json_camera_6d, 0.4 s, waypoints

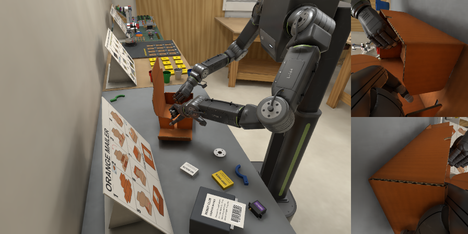R 13 -88 1253, -65 52 56, -18 60 -78, 7, tips 8 30 103, 18 49 104, 4 50 104, -10 49 102, -23 50 92. L -18 19 1054, -67 61 43, -2 56 -83, 15, tips 13 -20 104, 12 -59 105, 6 -36 62, -8 -34 55, -18 -33 50. Base. Camera 1463, -1 -82 -57
{"right": {"position": [0.013, -0.088, 1.253], "rotation": [0.742, 0.601, 0.298, -0.179, 0.605, -0.776], "gripper": 0.007, "thumb": [0.008, 0.030, 0.103], "index": [0.018, 0.049, 0.104], "middle": [0.004, 0.050, 0.104], "ring": [-0.010, 0.049, 0.102], "little": [-0.023, 0.050, 0.092]}, "left": {"position": [-0.018, 0.019, 1.054], "rotation": [0.744, 0.562, 0.362, -0.023, 0.563, -0.826], "gripper": 0.015, "thumb": [0.013, -0.020, 0.104], "index": [0.012, -0.059, 0.105], "middle": [0.006, -0.036, 0.062], "ring": [-0.008, -0.034, 0.055], "little": [-0.018, -0.033, 0.050]}, "base": [0.000, 0.000, 0.000]}

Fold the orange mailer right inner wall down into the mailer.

{"right": {"position": [0.009, -0.077, 1.261], "rotation": [0.717, 0.621, 0.316, -0.184, 0.607, -0.773], "gripper": 0.000, "thumb": [0.014, 0.041, 0.100], "index": [0.018, 0.048, 0.104], "middle": [0.004, 0.050, 0.104], "ring": [-0.011, 0.048, 0.101], "little": [-0.023, 0.050, 0.092]}, "left": {"position": [-0.025, 0.021, 1.056], "rotation": [0.734, 0.572, 0.367, -0.023, 0.560, -0.828], "gripper": 0.014, "thumb": [0.013, -0.021, 0.104], "index": [0.012, -0.057, 0.105], "middle": [0.006, -0.036, 0.062], "ring": [-0.008, -0.034, 0.055], "little": [-0.018, -0.033, 0.050]}, "base": [0.000, 0.000, 0.000]}
